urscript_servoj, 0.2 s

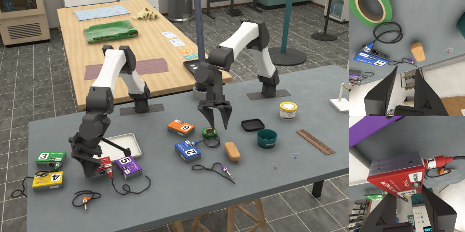R joints -20 39 70 51 120 56, 507 -518 48, 10 -57 -82, 99 17 1, 60. L joints 49 34 70 46 111 8, 427 -41 99, 58 -12 -81, 50 83 24, 45. Camera 1529 -363 831, -85 12 -51, 17 99 -4
servoj([-0.3449, 0.6893, 1.2249, 0.8918, 2.0946, 0.9708]) # right
rq_move(52) # right
servoj([0.8590, 0.5899, 1.2198, 0.8115, 1.9383, 0.1447]) # left
rq_move(103) # left

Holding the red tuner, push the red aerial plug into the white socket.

servoj([-0.3600, 0.7120, 1.2852, 0.8117, 2.0958, 0.9744]) # right
rq_move(86) # right
servoj([0.8289, 0.6644, 1.1403, 0.8122, 1.9502, 0.2470]) # left
